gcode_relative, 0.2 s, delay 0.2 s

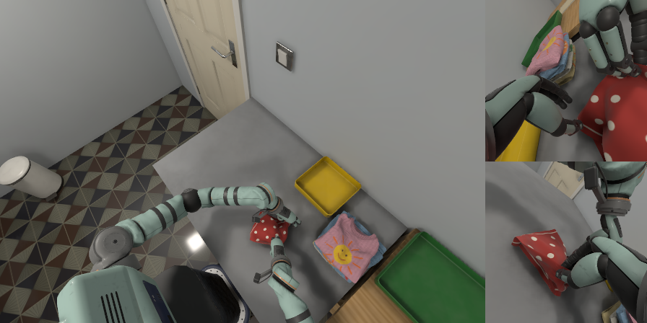R 487 -37 57, 4 17 -98, 67 73 15, 0, tips 14 38 102, 14 49 105, 4 45 104. L 590 -5 52, 3 -6 -100, -47 88 -6, 31, tips 12 -17 105, 18 -61 105, 3 -61 105. Base. Camera 394 -127 983, 22 43 -88, 78 -61 -11

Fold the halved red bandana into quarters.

T1 G91 G1 X0.2 Y-0.9 Z-0.2 A2.3 B-2.4 C-0.1 S0.0
T2 G91 G1 X-0.5 Y-1.1 Z-10.7 A0.0 B0.0 C0.0 S30.5
